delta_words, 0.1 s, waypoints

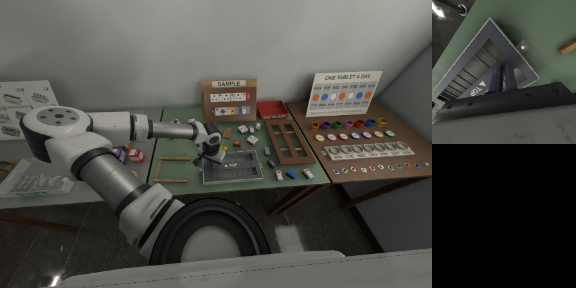R -20 606 338, 0 100 -2, -90 0 43, 7. Base. Head -4 53. Camera 649, 0 79 61, 100 0 0

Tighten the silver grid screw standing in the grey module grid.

R up 1 cw 21 open 7 B500500500 E499500
